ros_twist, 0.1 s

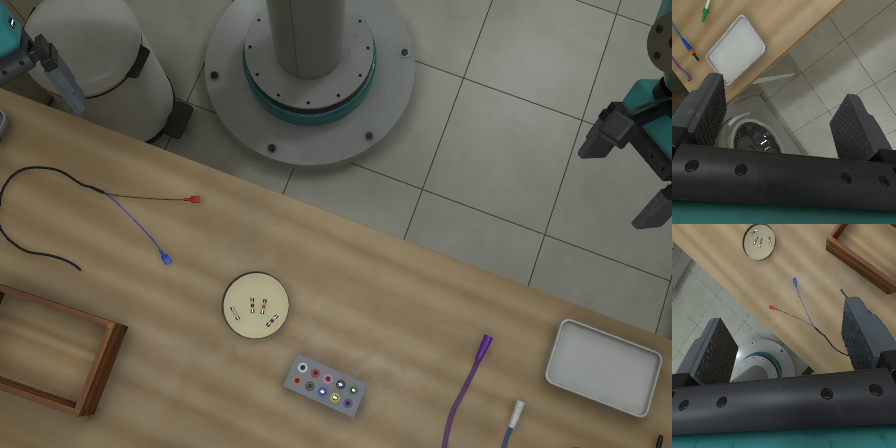R 541 -244 296, 52 38 -76, 48 -87 -11, 94. L 576 371 223, 49 -28 -83, -85 -34 -39, 94. Camera 785 54 947, -22 1 -98, 0 100 1

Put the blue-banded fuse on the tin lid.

right_twist: {linear: {x: 0.117, y: 0.118, z: -0.092}, angular: {x: -0.01, y: -0.07, z: 0.16}}
right_gripper: {position: 0.094}
left_twist: {linear: {x: 0.000, y: -0.001, z: 0.000}, angular: {x: 0.00, y: 0.00, z: 0.00}}
left_gripper: {position: 0.094}
